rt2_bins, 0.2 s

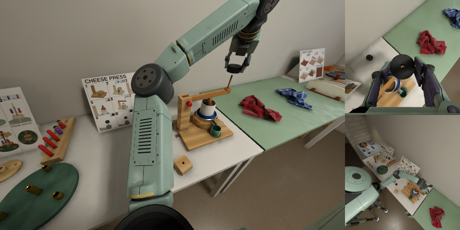R 642 -491 343, 38 -39 -84, -71 -70 0, 57. Base. Head -21 40. Camera 236 -31 507, 71 -27 -64, -36 -93 0

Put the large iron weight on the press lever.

0 127 127 120 128 128 128 153 128 128 128 128 128
